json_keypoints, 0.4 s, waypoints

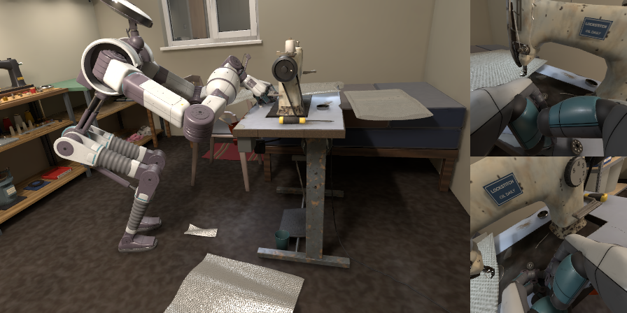R 812 -59 788, 51 53 -68, 43 -84 -33, 0, tips 30 54 100, 26 60 154, 8 55 93. L 819 -58 760, 18 -64 -75, -96 -26 0, 7, tips 25 -38 133, 27 -76 134, 9 -56 78. Base. Camera 522 -1602 1132, 6 92 -39, 99 -10 -8
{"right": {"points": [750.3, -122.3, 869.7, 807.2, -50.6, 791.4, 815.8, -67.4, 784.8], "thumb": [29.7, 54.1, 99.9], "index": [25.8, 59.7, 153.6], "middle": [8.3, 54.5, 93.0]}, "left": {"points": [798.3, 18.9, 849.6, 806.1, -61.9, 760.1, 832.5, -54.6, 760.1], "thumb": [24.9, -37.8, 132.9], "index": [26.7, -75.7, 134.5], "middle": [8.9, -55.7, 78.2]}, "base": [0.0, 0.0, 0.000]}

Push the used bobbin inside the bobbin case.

{"right": {"points": [749.6, -120.5, 866.0, 805.9, -48.8, 787.3, 814.4, -65.6, 780.7], "thumb": [30.1, 54.3, 99.9], "index": [25.2, 61.0, 154.4], "middle": [8.3, 54.5, 92.9]}, "left": {"points": [797.9, 17.7, 849.5, 810.6, -61.4, 759.7, 829.9, -56.0, 759.9], "thumb": [25.7, -47.4, 129.1], "index": [28.5, -65.8, 129.8], "middle": [8.9, -55.8, 78.5]}, "base": [0.3, -0.1, 0.000]}
